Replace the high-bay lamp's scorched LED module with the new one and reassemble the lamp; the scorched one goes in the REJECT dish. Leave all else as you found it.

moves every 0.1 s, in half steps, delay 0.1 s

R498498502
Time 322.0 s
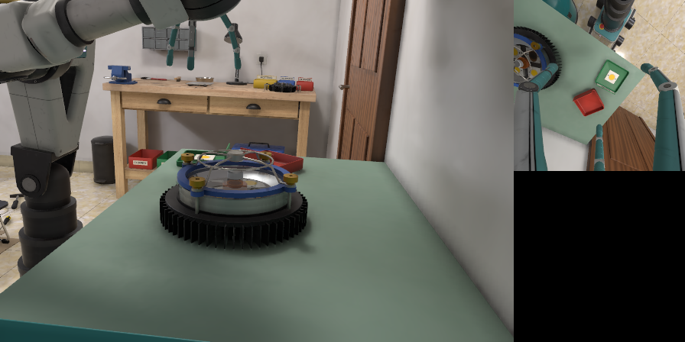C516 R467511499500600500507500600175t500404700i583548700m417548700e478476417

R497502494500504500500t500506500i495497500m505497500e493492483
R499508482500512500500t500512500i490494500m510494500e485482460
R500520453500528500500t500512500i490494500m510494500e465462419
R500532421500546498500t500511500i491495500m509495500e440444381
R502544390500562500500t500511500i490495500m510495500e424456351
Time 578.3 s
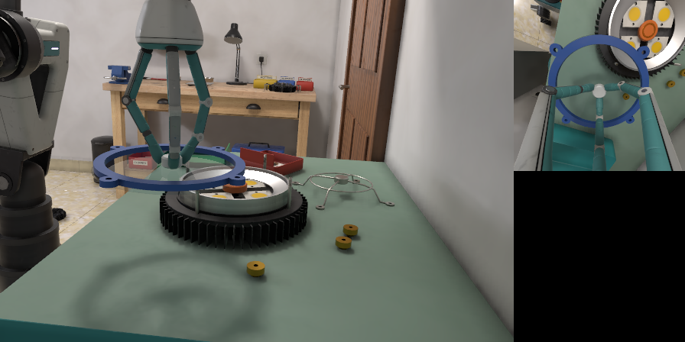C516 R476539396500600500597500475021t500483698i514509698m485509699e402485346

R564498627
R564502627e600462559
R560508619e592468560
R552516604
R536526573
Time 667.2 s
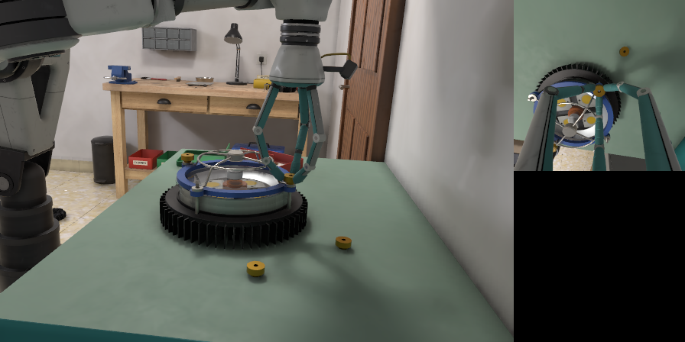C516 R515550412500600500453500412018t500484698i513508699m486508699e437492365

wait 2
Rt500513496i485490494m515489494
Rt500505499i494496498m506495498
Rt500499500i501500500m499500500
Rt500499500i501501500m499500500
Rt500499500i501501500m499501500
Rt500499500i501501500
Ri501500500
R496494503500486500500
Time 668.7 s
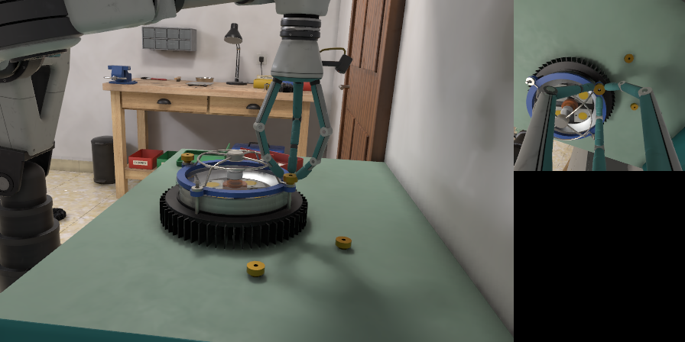C516 R516547412500600500514499401025t500482699i516510699m483509699e438492366

R498492502500350500500t500498500m499501500
R498496502500348500500m499501500e502510500
R498498502500348500500
R496498503498348500500
R496498503498348500500e500506500
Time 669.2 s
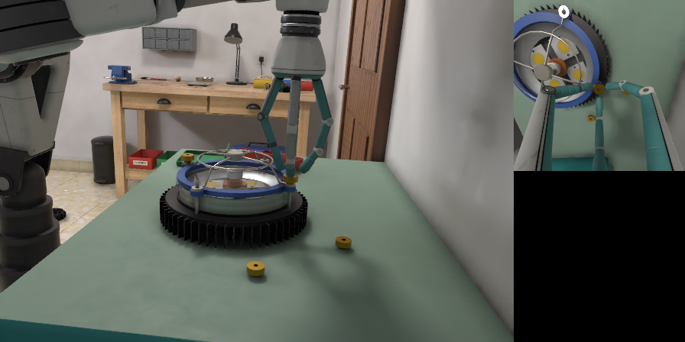C516 R515547412500600500594500466028t500480699i518511699m482510699e438493366

R498498502498348500500
R498496502500348500500
R498496502500348500500
R498498502500348500500e502510500
R498498502498348500500
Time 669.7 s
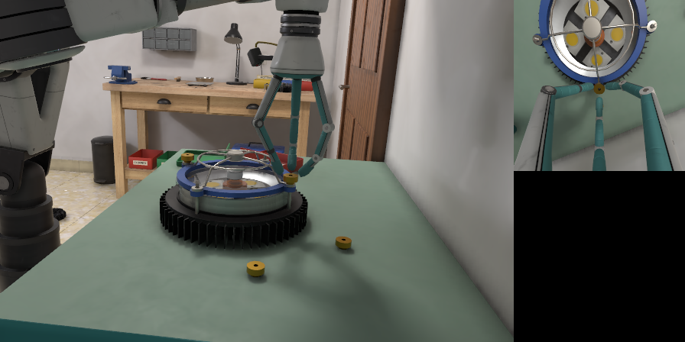C516 R516547412500600500581500559028t500480699i518511699m482510699e438495366

R496496503498348500500
R498496502498348500500e500508500
R498498502500348500500
R498498502500348500500
R496498503500348500500e500506500
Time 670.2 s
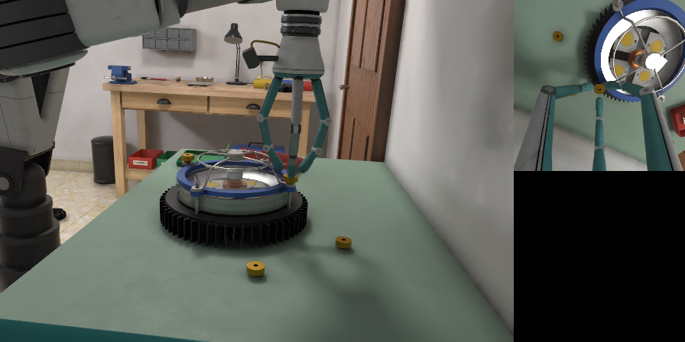C516 R516547412500600500474500597028t500480699i518511699m482510699e439496366

R498498502498348498500
R498496502498348498500
R498498502498348498500e500508498
R498502502498348500500
R498506502500348500500
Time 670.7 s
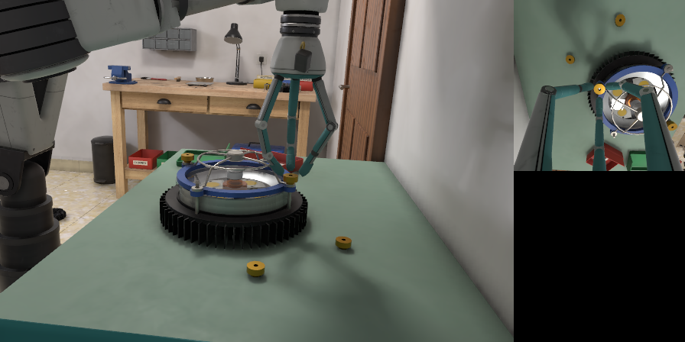C516 R516547412500600500405501532028t500480699i518511699m482510699e439497366

R496510503500348500500e500510498
R496514503500352500500i500499500m501499500e500510498
R496512503498388500500t500503500i497498500m504498500
R498506502500434500500
Rt500503500i496498500m504499500
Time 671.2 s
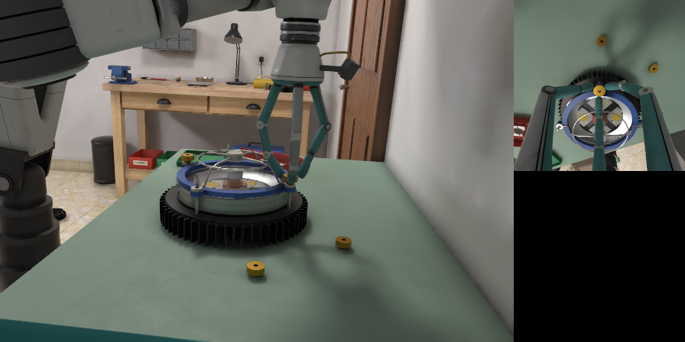C516 R516550412500600500418500443022t500482699i516509699m485508699e439499366

Rt500503500i496498500m499501500
Rt500501500i498498499m503499499
Rt500507498i490494496m511494496
Rt500510496i486492494m516492494
Ri487492495
Rt500510497
Ri486492495
Rm515492495
Rt500510497
Ri485492494m516492494
Rt500511497
R498498502500516500500t500512496i484492494m517491493
R498498502500558500500
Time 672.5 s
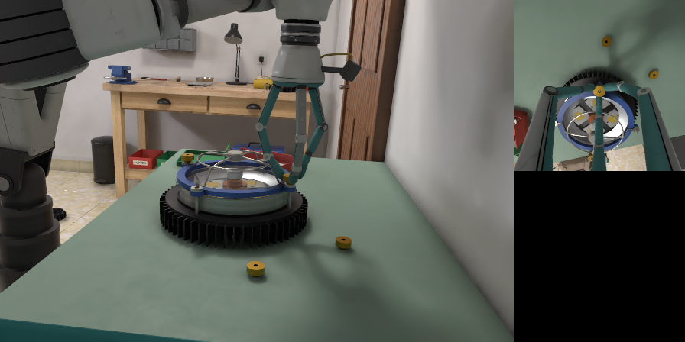C516 R516550412500600500417500444019t500484698i514508699m486507699e439499366

R498498502500602500500i483491494m518490493
R498496502500630500500e498496498
R498496502500640500500i482493493
R498496502500642500500
R496498503500642500500
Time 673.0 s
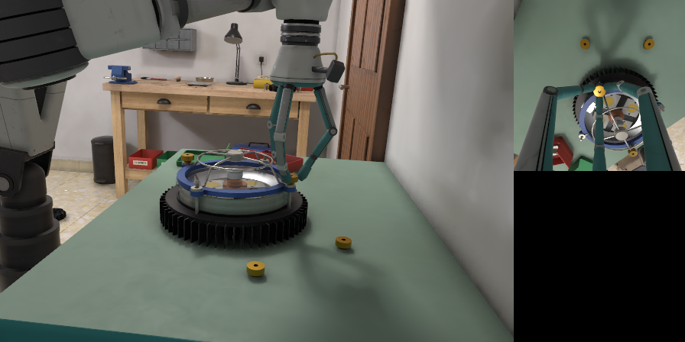C516 R516550412500600500403500524019t500484698i514507699m487508699e439499366

R496498503500642500500e498496498
R496498503500644500500t500510497i483494495m515489494
R496496503500644500500t500508498i485496496m513491495
R498498502500644500500
R498498502500642500500t500509497i486496495e500498500
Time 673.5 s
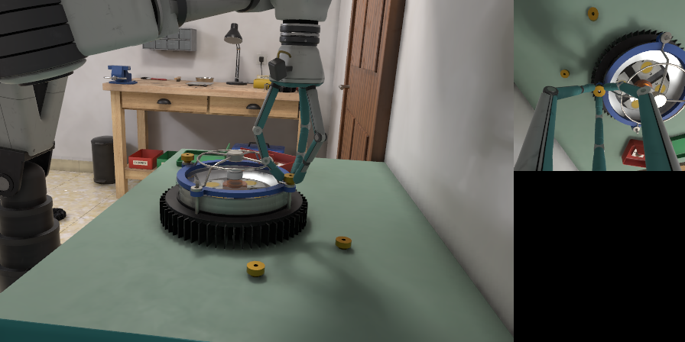C516 R515550412500600500461500592019t500484698i514508699m486507699e438498365

R498498502500642500500
R498498502500642500500
R498498502500644500500e498492500
R498498502502644500500
R498496502502644500500
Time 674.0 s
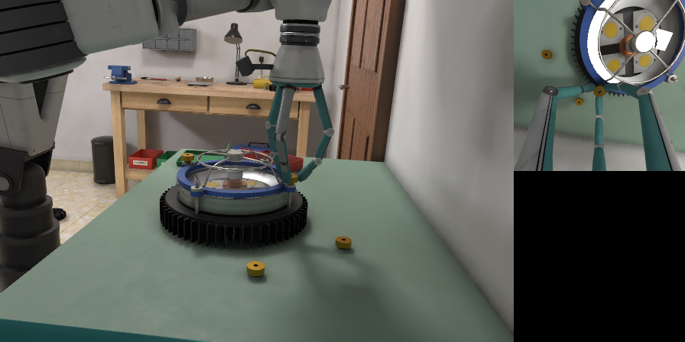C516 R515550412500600499558500581019t500484698i514508699m486507699e438497365

R498498502502642500500
R498498502500642500500e500496500
R498498502500642500500
R498498502500644500500
R498498502500644500500
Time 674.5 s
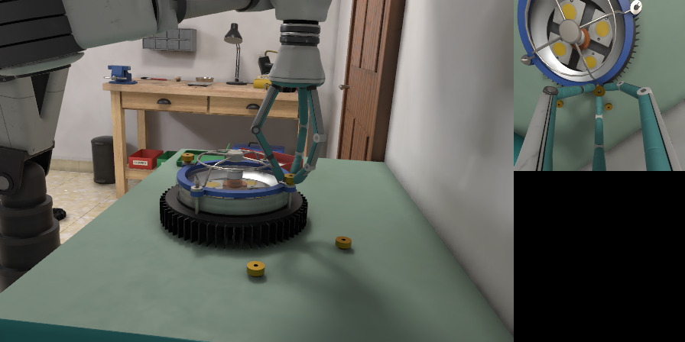C516 R515550412500600500598500482019t500484698i514508699m486507699e438496365

R498498502500644500500e498494498
R498498502500642500500
R498498502500642500500i484498496m513489495
R498498502502644498500i483498495m513487494
R498498502500632498500t500511497i480498494m515485493e495496497
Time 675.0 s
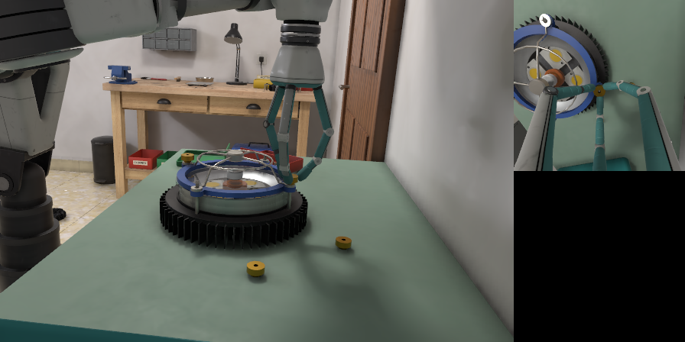C516 R516550412500600500536500407019t500484698i515506699m487509699e438495365

R498498502500490500500i479498493m516484492
hold
Rt500512496i482494493m513484493
Ri485491494m515485493
R496496503i489489495m518487492
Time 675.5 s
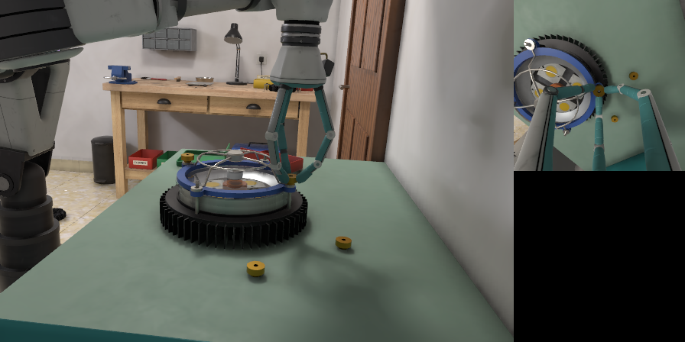C516 R516550412500600500540500408018t500484698i509512698m485506699e438495365

Rt500511497i491490496m516489494
Rt500504499i496496499m507496498
Rt500499500i500501500m499500500
Rt500499500m499500500
Rt500498500i501501499m498500500
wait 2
Rt500501500
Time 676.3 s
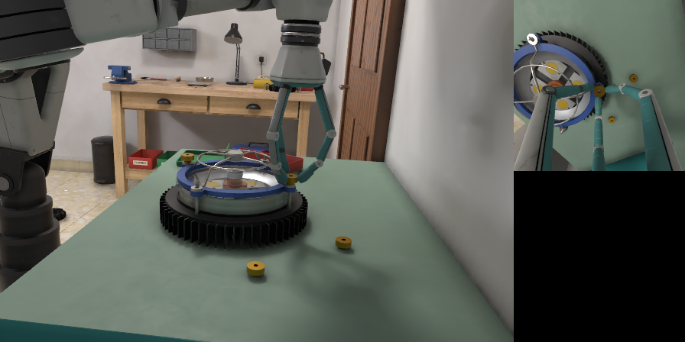C516 R516550412500600500540500408023t500482699i511514698m483507699e438495365

hold
R498490502500498500500
R498476502500492500500
R502460500500474498500t500498500i502501500m498502500
R511450492500438498500i504501501m497502500
R527454483500404500500t500497500i506500501m497503500
R549476469500382500500t500497501i506498501e523494524
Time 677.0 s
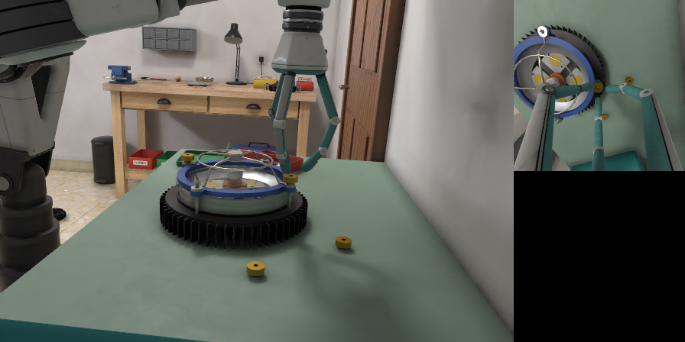C516 R518542410500600500571500429030t500479699i516514699m480510699e439493367

R565504458500374500500m499502500
R574526450500372500500
R570542451498370498500t500499500i502499500m500501500
R562554458498370498500
R547562467498372498500e522528522
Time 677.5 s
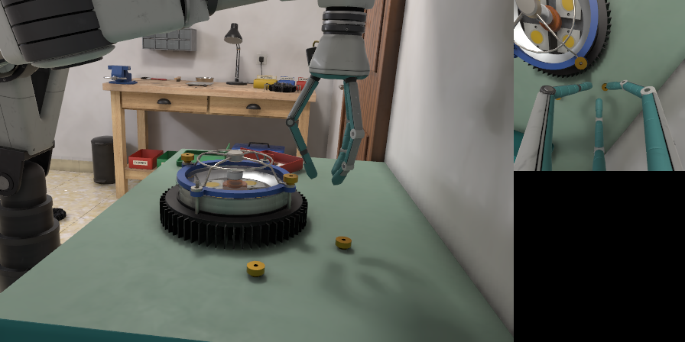C516 R532548401499600500600501504034t500477700i520511699m480511699e446495373

R533566478500382498500e515528514
R520562486500402498500e507526507
R509546494500430498500
R500526500498458498500
R496512503
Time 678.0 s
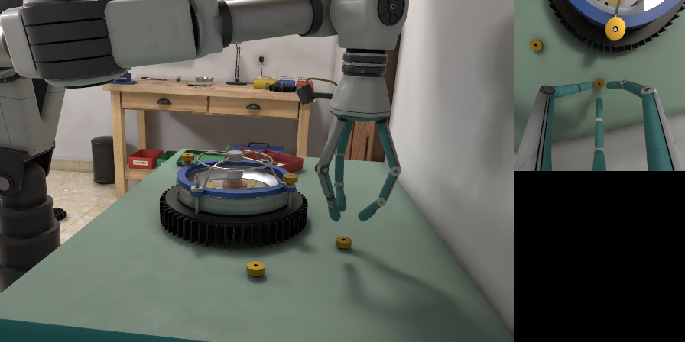C516 R536561397500600500576500565034t500477700i520511699m480511699e447500375

hold
hold
hold
R498512502
R498526502
R498540502
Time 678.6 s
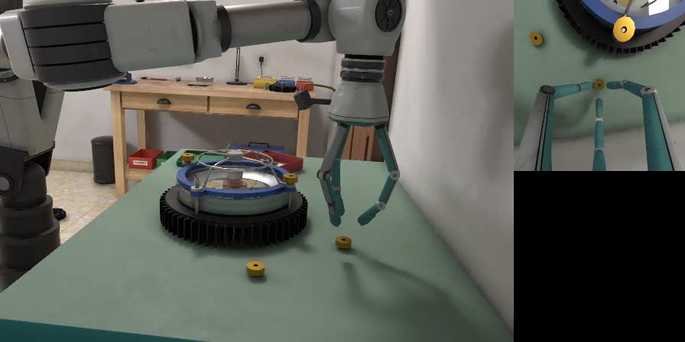C516 R536563397500600500575500566034t500477700i520511699m480511699e447501375

R498544502
R496538503
R496528503
R496516503
R498506502
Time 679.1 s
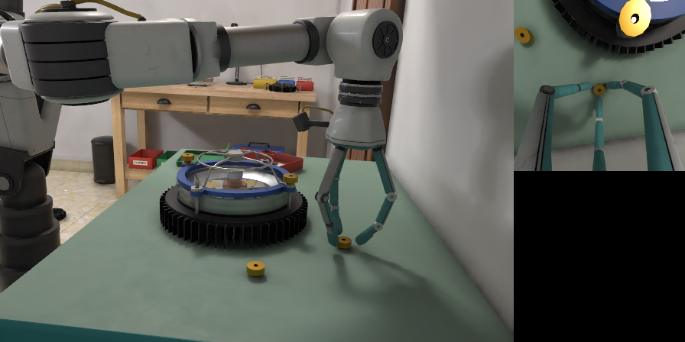C516 R536571397500600500575500566034t500477700i520511699m480511699e447505374

hold
Rt500503500i498499500m502499500
Rt500505500i494497500m507496500
Rt500505500i492496500m504498500
Rt500505500i497498500m504498500
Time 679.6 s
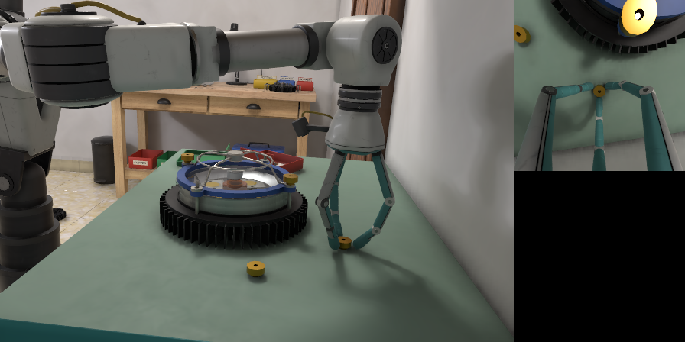C516 R536571397500600500575500566023t500481699i515509699m484509699e447505374

Rt500505500i496498500m504498500
Rt500503499i496498499m505497499
Rt500507497i489494496m510494496
Rt500511496i485491494m515491494
Rt500511496i485491494m515491494
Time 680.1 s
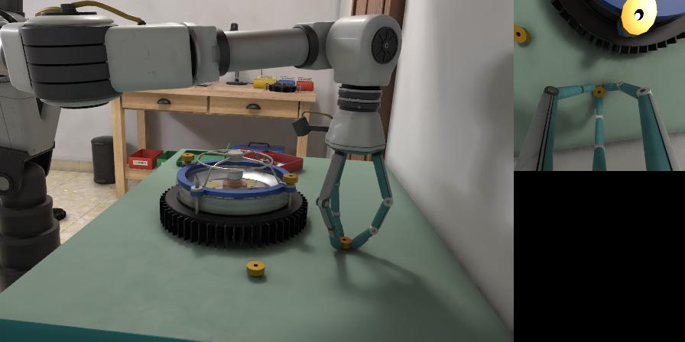C516 R536571397500600500575500566019t500484699i513508699m486508699e447505374

Rm516491493
Ri485492494
Ri484492494
Rt500511496m516490493
Ri483492493m517490493
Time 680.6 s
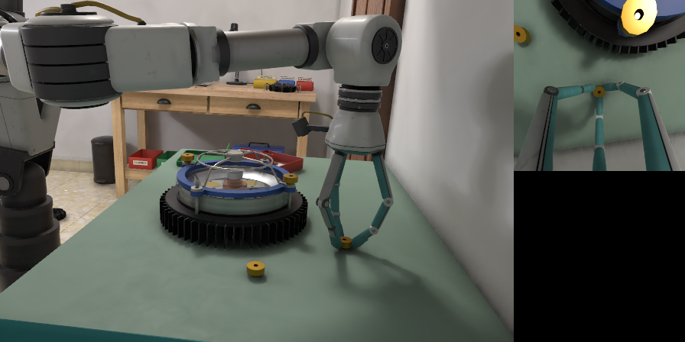C516 R536571397500600500575500566018t500485698i513507699m486508699e447505374

hold
R498488502502496500500t500512497i482491493m518489493
R498472502502492500500t500512496m519489492
R498444502500470500500i482491493
R496416503500438498500t500513496i481491493m520489492e507462507
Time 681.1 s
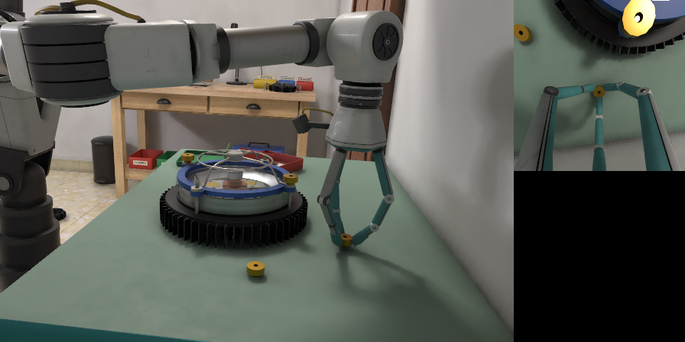C516 R537566397500600500569500573018t500485698i513507699m486508699e447504374

R495394507498406498500e504450509
R492384510500384500500i480491492
R484388523498372500500t500513496m521488491
R475404539498368500500
R462426562498366500500e496474503
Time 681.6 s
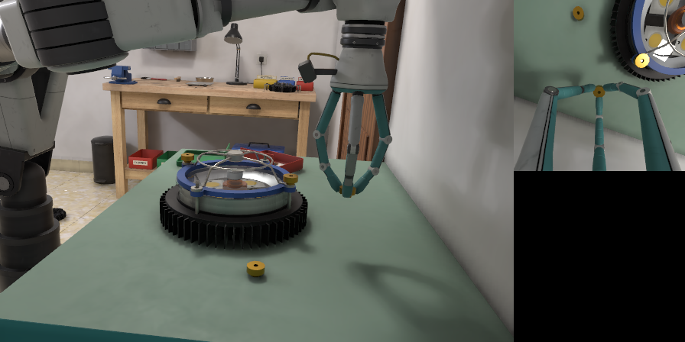C516 R535546400500600500501500600018t500485698i513507699m486508699e448494376

R448448583500366500500e493480495
R439466601500364500500e488472492
R431480612500364500500e491478494
R428488617500366500500e496484499
R426490619500366500500e503500504
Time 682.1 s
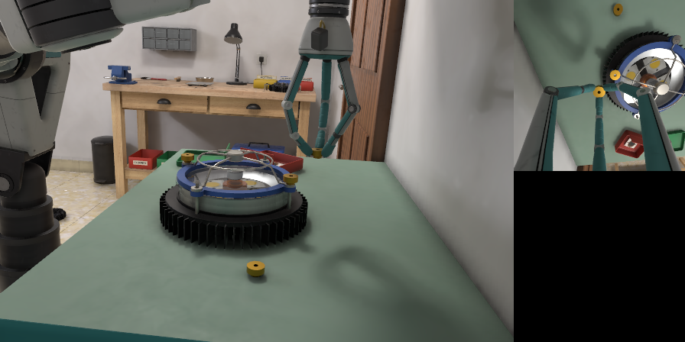C516 R523539420501600500418501557018t500485698i513507699m486508699e446489374

R426492619500366500500e506486511
R428492619500366502500e509482517
R433500610500366502500e511488518
R441518598500366500500e515508518
R456536571500384500500e512524508
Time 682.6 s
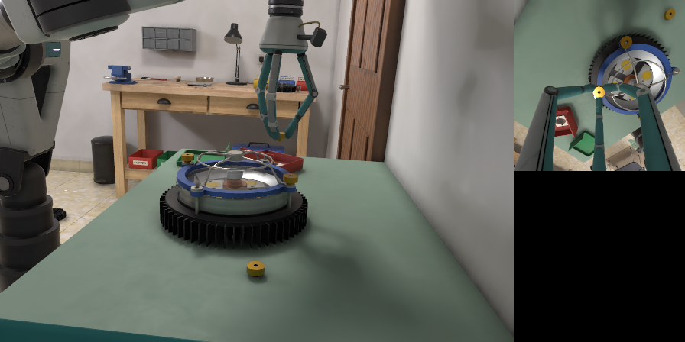C516 R509539443500600500407500464018t500485698i513507699m486508699e448487378

R473544543500412500500
R485536519500444500500
R493522507
hold
R498500502
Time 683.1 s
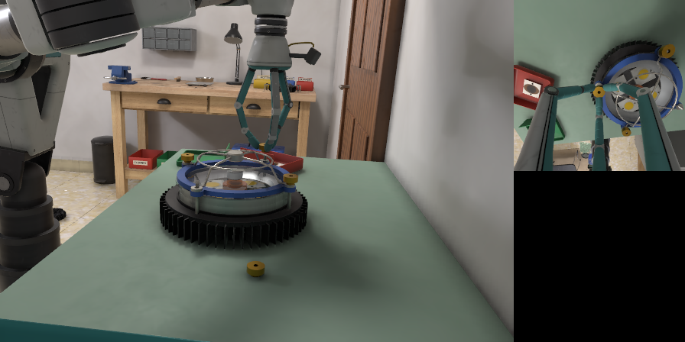C516 R506546449500600500430500429018t500485698i513507699m486508699e449491378

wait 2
R498500502
R498504502500500502500i480491492m522489491
R500510502
R500512502
R500512502
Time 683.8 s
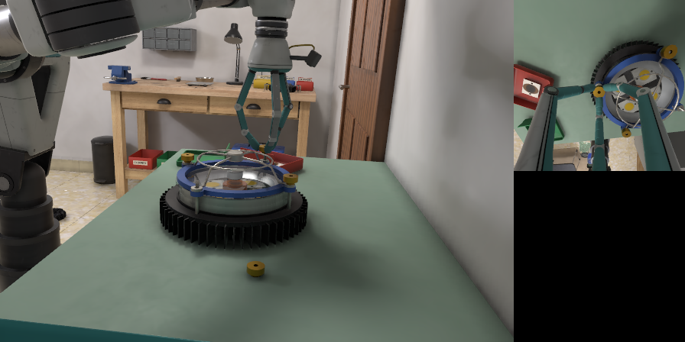C516 R506547449500600500429500429018t500485698i513508699m486508699e449492378

R498512502
hold
R498504502
R498498502
hold
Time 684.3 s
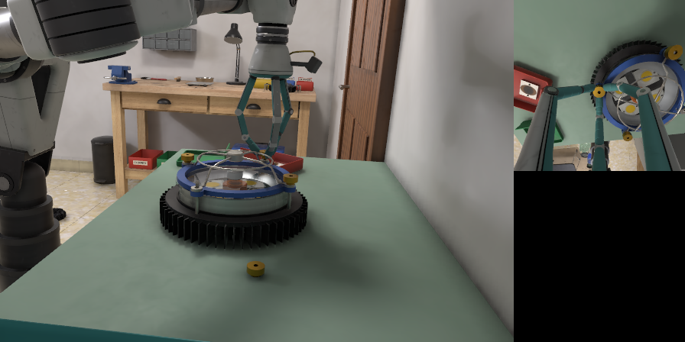C516 R506549449499600500429500429018t500485698i513508699m486508699e449493378

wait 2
Rt500512496i479492492
hold
R496498503500506500500
R496498503500544500500
R496498503500590500500
R496498501500628500500e495488497
R496498501500644500500
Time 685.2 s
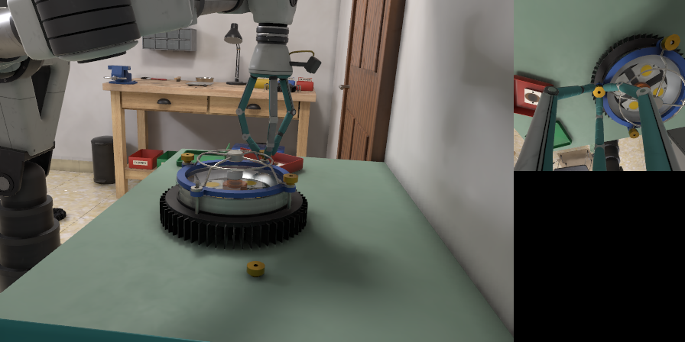C516 R506549449499600500412500453018t500485698i513507699m486508699e449492378

R496498503500650500500
R496500503498652500500e495488497
R496500503498652500500
R496498503498652500500
R496498503500650500500e496484499
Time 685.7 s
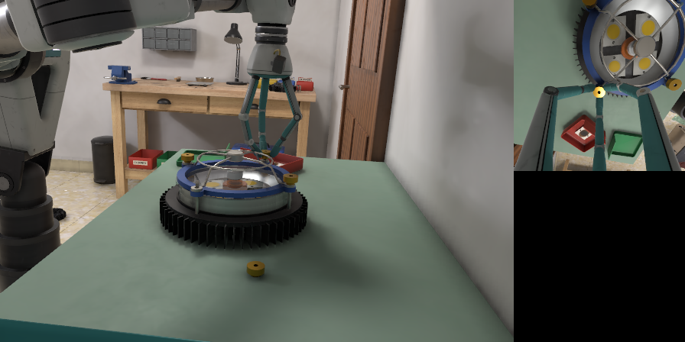C516 R506549449500600500416500555018t500485698i513507699m486508699e448489378

R496498503500650500500
R496498503500652500500
R497500505500652500500e496482501
R499500504500652500500
R499498504500652500500
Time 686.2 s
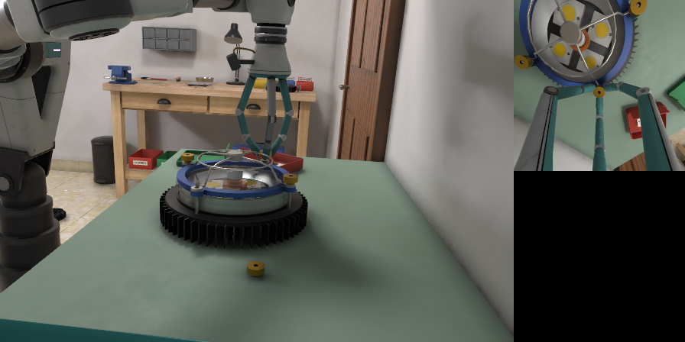C516 R506549449500600500510500600018t500485698i513507699m486508699e447485378

R499500504500652502500i478493492m521488491e496484501
R499498504500652502500
R498498502500650500500
R498498502500650500500e494480501
R498500502500650500500
